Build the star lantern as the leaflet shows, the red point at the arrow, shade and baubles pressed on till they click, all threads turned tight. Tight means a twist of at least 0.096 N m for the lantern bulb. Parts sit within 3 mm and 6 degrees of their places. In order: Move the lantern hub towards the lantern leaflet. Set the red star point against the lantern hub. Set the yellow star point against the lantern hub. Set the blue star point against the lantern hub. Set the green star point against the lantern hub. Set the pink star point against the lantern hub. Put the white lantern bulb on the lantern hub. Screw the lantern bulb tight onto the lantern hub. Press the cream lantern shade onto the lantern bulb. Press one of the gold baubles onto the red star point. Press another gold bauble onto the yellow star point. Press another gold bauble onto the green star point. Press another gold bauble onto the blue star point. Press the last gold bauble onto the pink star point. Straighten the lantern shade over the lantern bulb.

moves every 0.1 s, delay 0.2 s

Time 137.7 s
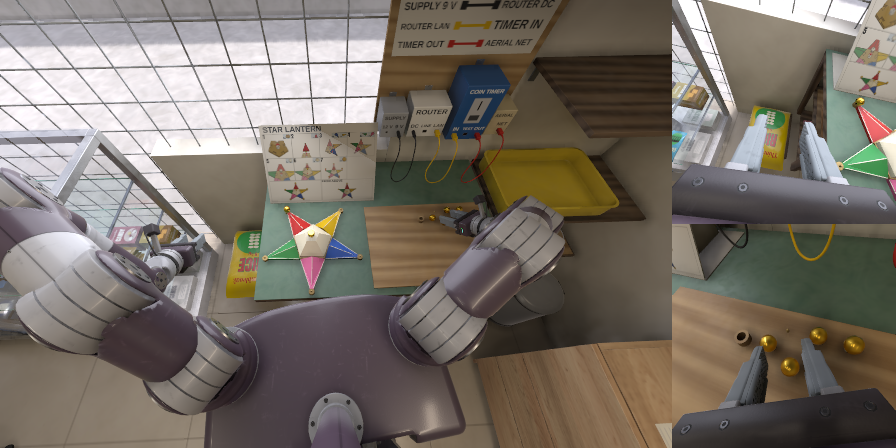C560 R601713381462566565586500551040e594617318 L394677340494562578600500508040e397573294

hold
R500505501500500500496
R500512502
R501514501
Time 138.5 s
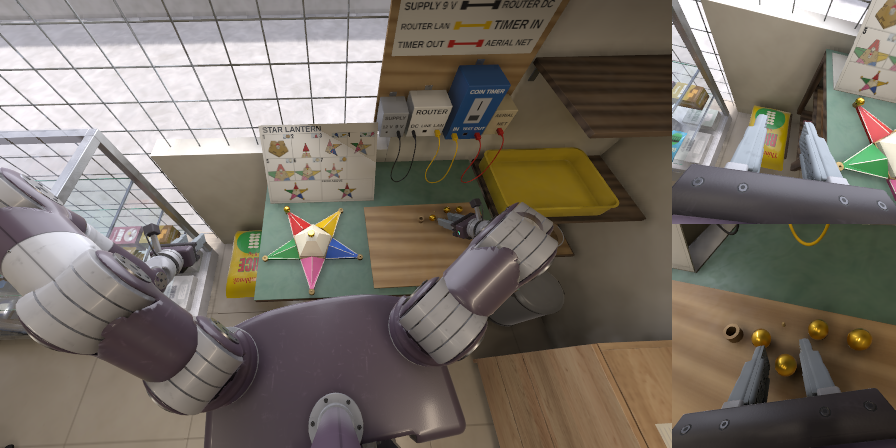C560 R601720382462566565587500550036e594623318 L394677340494562578600500508040e397573294

R500500499
hold
hold
R500499499500500500493
hold
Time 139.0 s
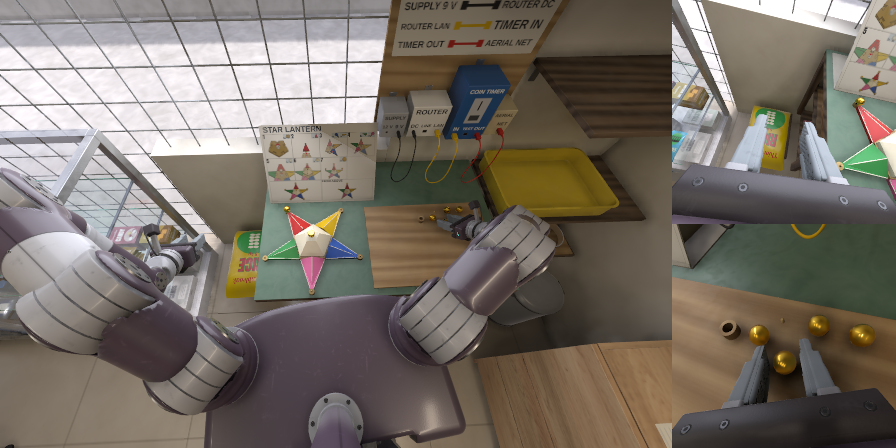C560 R601722382462566565587500550036e594626318 L394677340494562578600500508040e397573294

R500499499500500500493
hold
R499499500500500500493
hold
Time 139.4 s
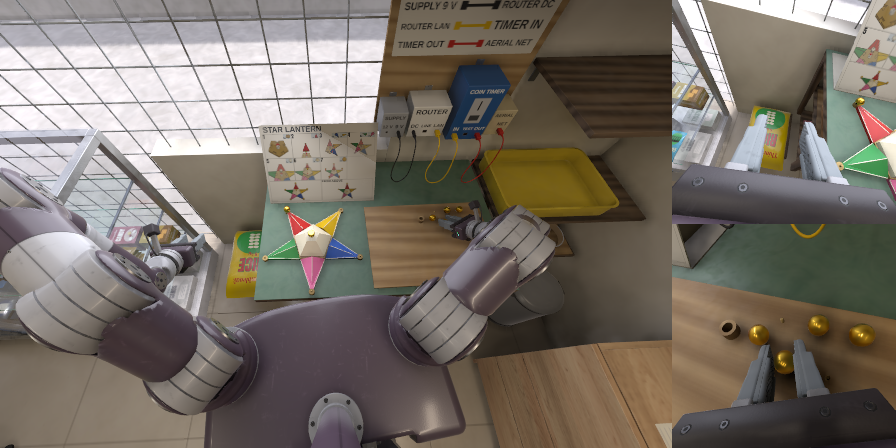C560 R601722382462566565587500550025e594626318 L394677340494562578600500508040e397573294

hold
hold
R499488499
R497477499
R486473500500498500500
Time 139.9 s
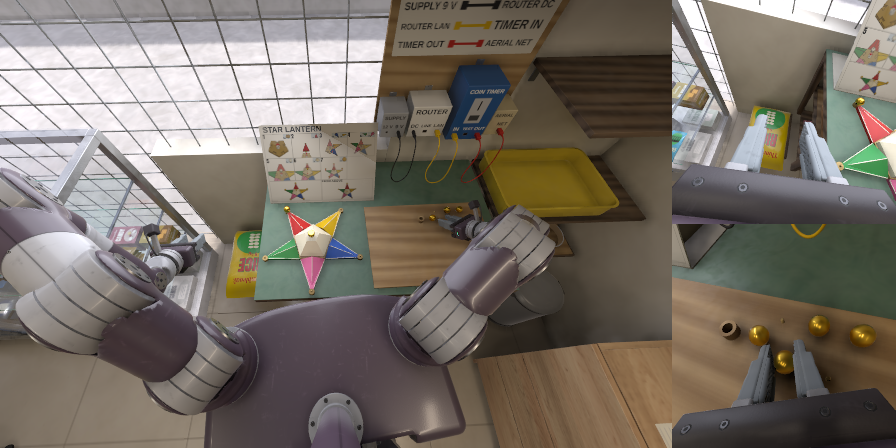C560 R601722382462566565587500550024e594626318 L394677340494562578600500508040e397573294

R472476503500497500500
R456484506500496501500
R443491508500495501500
R438495508500494500500
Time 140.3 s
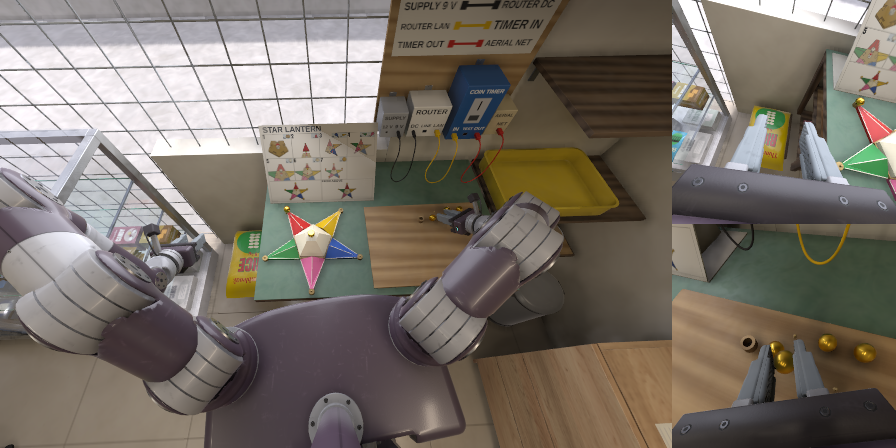C560 R595712383462566565586499551024e591614320 L394677340493562578600500508040e397573294

R438497507501494500500
R440498507501494501500
R441498507500494501500
R440499507500494501500
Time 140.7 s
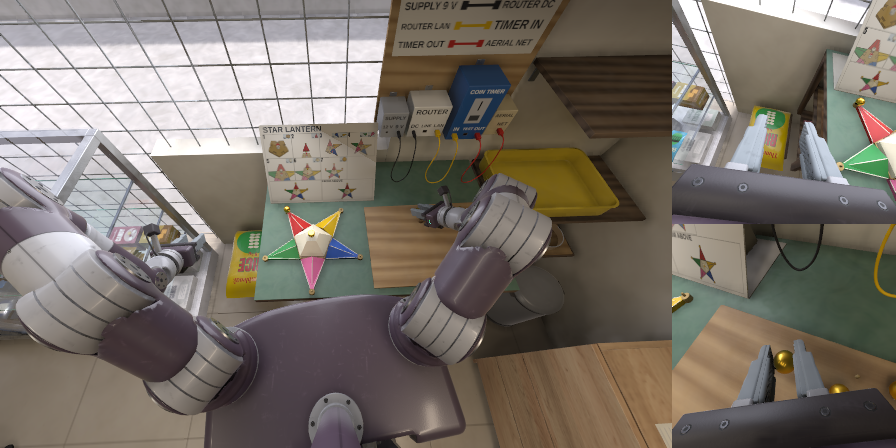C560 R569710387457566561582499558024e577608325 L394677340493562578600500508040e397573294

R438501508501494501500
R437502508501494501500
R437503508500494500500
R437504507500494500500
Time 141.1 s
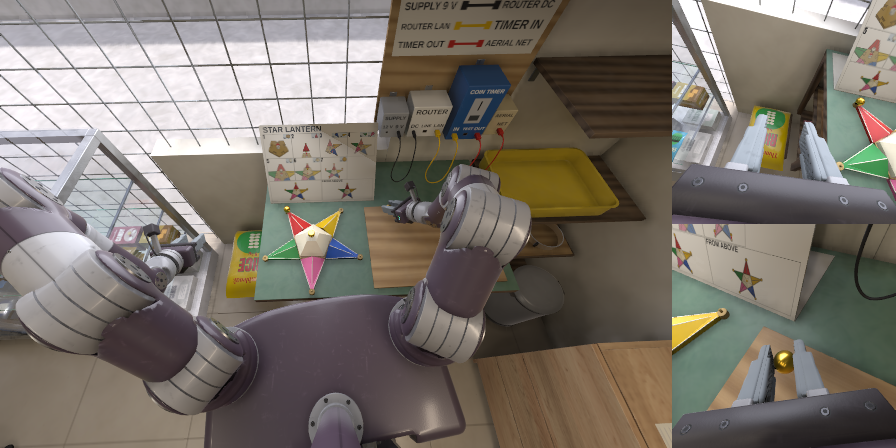C560 R542710390451566557576500565024e562607331 L394677340493562578600500508040e397573294

R440504507501495501500
R448504506501496501500
R458505505
R474509503500498500500
